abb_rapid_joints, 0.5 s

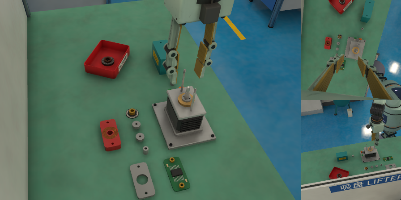R joints -42 29 114 0 36 -128, 534 446 248, 1 0 -100, -18 -98 0, 61. Torso joints 166. Base. Camera 102 818 732, 58 -36 -73, -50 -87 3
MoveAbsJ [-41.6,29.4,114.4,-0.3,36.0,-127.8], vmax, fine, tool0;
g_MoveTo 61.4;
Set_torso [166.5];
Set_base [0.0,0.0,0.0];

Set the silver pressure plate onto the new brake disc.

MoveAbsJ [-50.6,35.0,111.1,0.3,34.0,-117.8], vmax, fine, tool0;
Set_base [0.0,-0.1,0.0];
